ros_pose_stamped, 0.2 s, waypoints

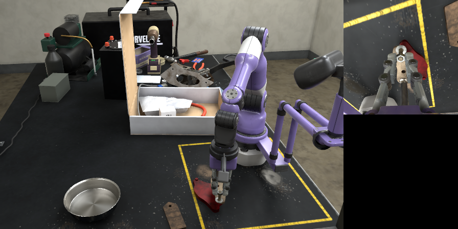R 168 254 82, 0 0 -100, 97 -23 0, 13. Camera 385 883 658, -12 -87 -48, -99 14 0
pose: {position: {x: 0.1682, y: 0.2541, z: 0.0819}, orientation: {x: 0.785, y: 0.619, z: -0.002, w: 0.001}}
gripper: {position: 0.0132}

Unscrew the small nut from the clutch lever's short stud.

pose: {position: {x: 0.1682, y: 0.2540, z: 0.0816}, orientation: {x: 0.626, y: 0.780, z: -0.002, w: 0.001}}
gripper: {position: 0.0103}
